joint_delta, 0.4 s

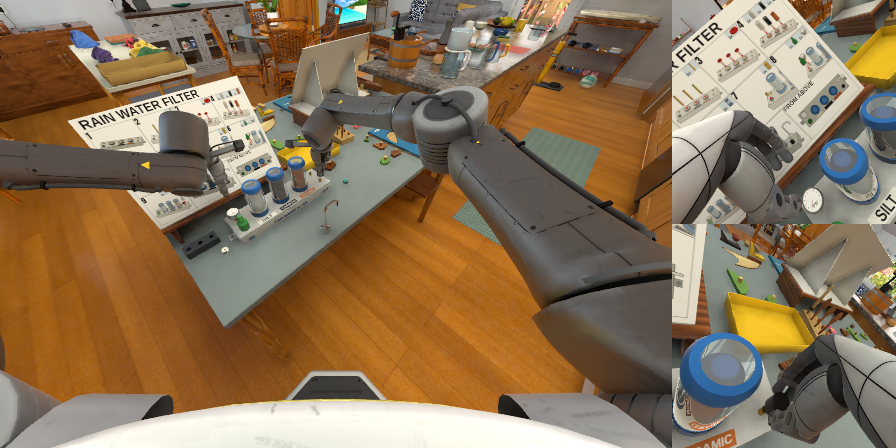R joints 93 15 -98 42 -101 51 -123, 802 59 95, -1 -1 -100, 100 -1 -1, 18, tips 15 32 134, 25 66 135, 7 66 135, -11 46 61. L joints 81 76 -92 127 49 -78 109, 620 320 172, 0 0 -100, -87 -50 0, 39, tips 14 -23 134, 26 -78 135, 6 -78 135, -11 -44 71. Torso joints 719. Base. Head 0 50. Camera 134 4 593, 64 0 -77, 0 -100 0

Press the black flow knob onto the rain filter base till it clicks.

R492491499491496489502485t500513496i499495498m499493497r500500500 L500500500500500500500499t500500500i499500500m500500500r500500499 B500500500
